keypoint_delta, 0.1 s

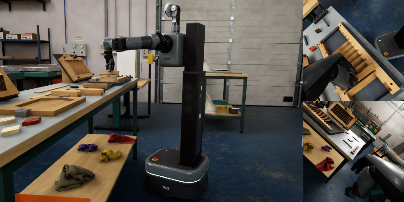R 96 56 2583, -1 100 0, -100 -1 -3, 52, tips 17 12 124, 27 81 125, 6 81 125, -16 81 121. L -320 103 1982, -4 84 -54, -10 -54 -84, 0, tips 16 -38 123, 24 -55 125, 6 -55 124, -13 -42 57. Base. Camera 1051, 0 17 99, 100 -2 0

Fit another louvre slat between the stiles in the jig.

R500500500505500501496500500t500499500i500501500m500501500r500500500 L505504559497492491497493490t504475489i499516493m500512494r500500500 B500500500
